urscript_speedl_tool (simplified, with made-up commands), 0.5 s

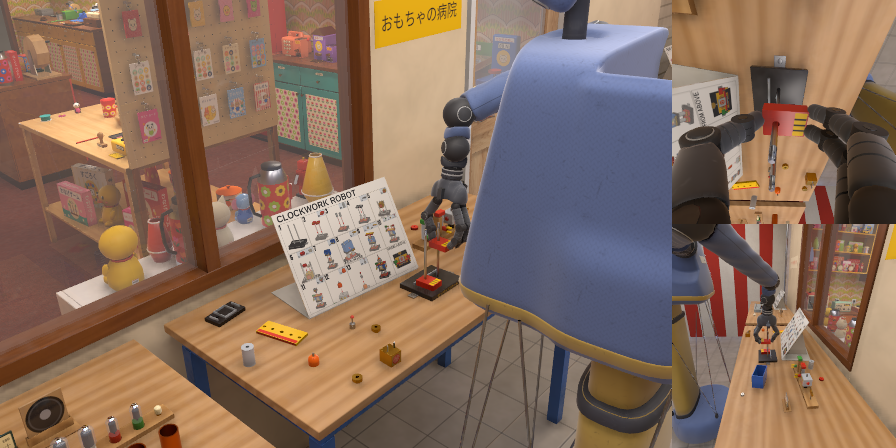R 268 856 1707, -14 98 -16, 71 -2 -71, 54, tips 0 -37 176, 15 39 178, -15 39 178. Base. Camera 1000, -2 42 91, 100 5 0

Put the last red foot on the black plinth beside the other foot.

speedl(in_tool([0.033, -0.002, 0.171, -0.01, -0.01, 0.00]), a=5)
rq_move(189)
set_thumb([0.000, 0.000, 0.000])
set_index([0.000, -0.002, 0.000])
set_middle([0.000, -0.001, -0.002])
set_base([0.000, 0.000, 0.000])
